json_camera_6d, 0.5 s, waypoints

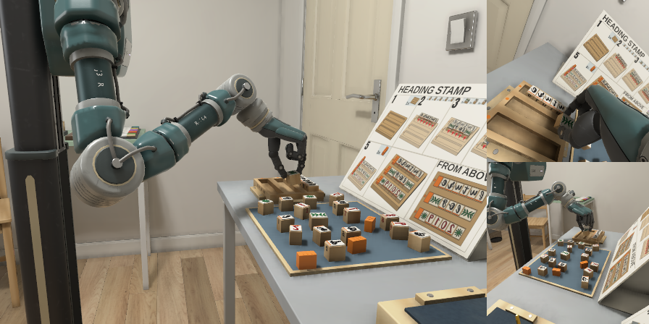R 112 21 880, 16 95 25, 97 -21 15, 11, tips 15 28 124, 15 63 125, 7 45 63, -10 42 56, -22 41 51. Base. Camera 263, 0 -98 -20
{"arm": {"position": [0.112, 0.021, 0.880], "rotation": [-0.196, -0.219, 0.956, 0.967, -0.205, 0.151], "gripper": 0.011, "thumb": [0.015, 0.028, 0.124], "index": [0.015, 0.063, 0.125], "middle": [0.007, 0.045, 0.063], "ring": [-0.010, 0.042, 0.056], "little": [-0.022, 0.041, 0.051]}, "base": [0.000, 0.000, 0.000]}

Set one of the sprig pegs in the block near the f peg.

{"arm": {"position": [0.112, 0.038, 0.884], "rotation": [-0.187, -0.221, 0.957, 0.969, -0.202, 0.142], "gripper": 0.000, "thumb": [0.017, 0.050, 0.117], "index": [0.020, 0.042, 0.118], "middle": [0.007, 0.045, 0.063], "ring": [-0.011, 0.042, 0.056], "little": [-0.021, 0.041, 0.051]}, "base": [0.000, 0.000, 0.000]}
